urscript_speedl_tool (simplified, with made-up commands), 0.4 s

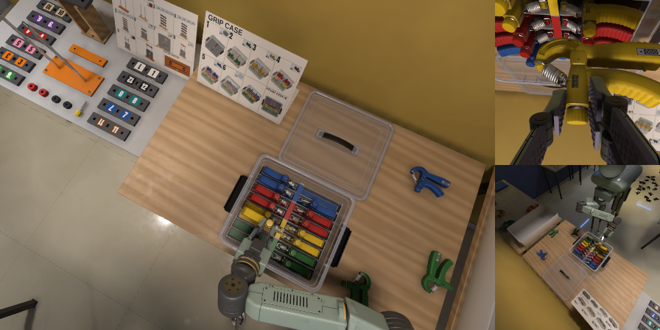R 55 841 13, 37 70 61, -89 7 46, 22. Base. Camera 1090, 0 97 24, 100 0 0

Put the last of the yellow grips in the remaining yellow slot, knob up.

speedl(in_tool([0.125, 0.031, 0.112, 0.00, 0.00, 0.00]), a=5)
rq_move(227)
set_base([0.000, 0.000, 0.000])
